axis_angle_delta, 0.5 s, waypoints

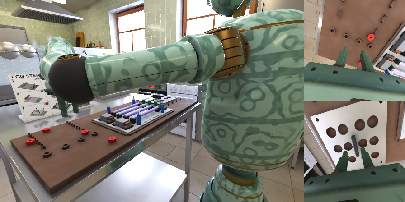R 629 -313 117, 0 1 -100, 0 100 1, 35. L 515 403 150, 0 0 -100, 17 -98 0, 35. Base. Camera -42 634 323, 59 -76 -26, -79 -61 -3

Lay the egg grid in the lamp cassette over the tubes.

right position: 0.0 0.0 0.0
left position: 0.0 0.0 0.0; rotation: 0.56 -0.82 0.09 0.5
base: 0.5 -0.2 0.5
